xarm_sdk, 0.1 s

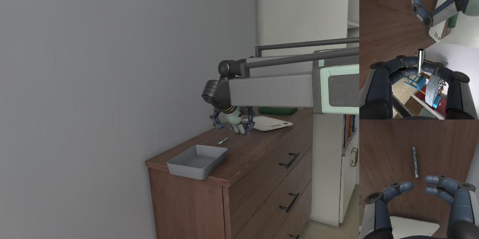R 669 -378 49, 11 0 -99, 97 -20 10, 21, tips 0 -20 130, 12 18 131, -12 18 131. L 548 -309 93, -25 -77 -59, -19 -56 81, 5, tips 0 13 129, 12 -9 130, -12 -9 130. Camera 313 636 348, 47 -85 -22, -88 -46 -9
right.set_servo_cartesian([668.9, -377.7, 48.6, 174.0, -1.3, 78.4])
right.set_gripper_position(141)
right.move_thumb(0.0, -19.9, 129.5)
right.move_index(11.5, 18.2, 130.9)
right.move_middle(-11.5, 18.2, 130.9)
left.set_servo_cartesian([548.0, -308.9, 92.9, 126.4, -0.3, -18.0])
left.set_gripper_position(32)
left.move_thumb(0.0, 12.8, 129.0)
left.move_index(11.5, -9.1, 130.1)
left.move_middle(-11.5, -9.0, 130.1)

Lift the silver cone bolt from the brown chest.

right.set_servo_cartesian([668.4, -373.5, 32.4, 179.6, -0.2, 80.0])
right.move_thumb(0.0, -20.5, 129.5)
right.move_index(11.5, 18.1, 131.0)
right.move_middle(-11.5, 18.1, 131.0)
left.set_servo_cartesian([556.6, -310.7, 90.8, 122.3, 0.3, -12.3])
left.set_gripper_position(0)
left.move_thumb(0.0, 5.0, 123.7)
left.move_index(11.5, -3.0, 126.6)
left.move_middle(-11.5, -3.0, 126.7)
